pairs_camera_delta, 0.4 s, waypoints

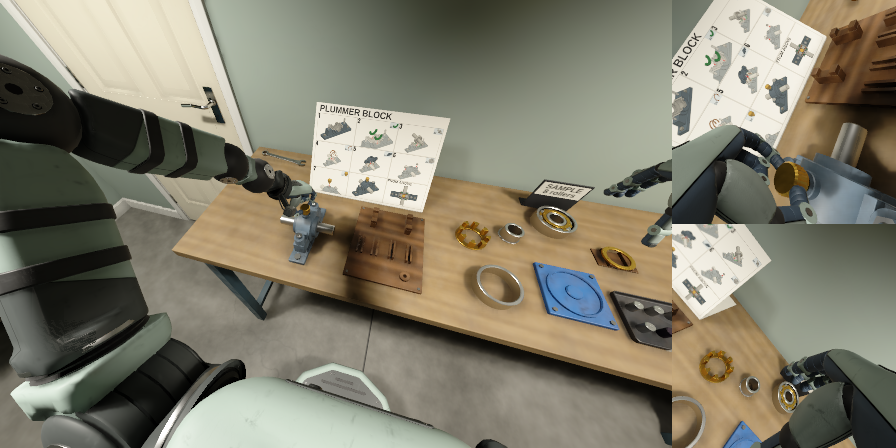R 442 -16 335, 0 62 79, 25 -76 60, 81, tips 13 -10 103, 18 89 104, 3 90 105, -11 90 102. L -90 -41 638, 0 62 78, -64 60 -48, 13, tips 18 -22 91, 14 -57 92, 5 -38 53, -8 -37 47. Base. Head 14 52. Camera 597, 0 -62 -79

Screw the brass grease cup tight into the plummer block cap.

R: position x=+0 y=+0 z=+0 | L: position x=+1 y=+0 z=-1 rotation rx=-0.1 ry=-0.7 rz=-1.2 grip=+1 thumb thumb_x=+0 thumb_y=+1 thumb_z=+0 index index_x=-1 index_y=-1 index_z=+0 middle middle_x=+0 middle_y=+0 middle_z=+1 ring ring_x=+0 ring_y=+0 ring_z=+0 | base forward=+0 left=+0 turn_left=+0.0
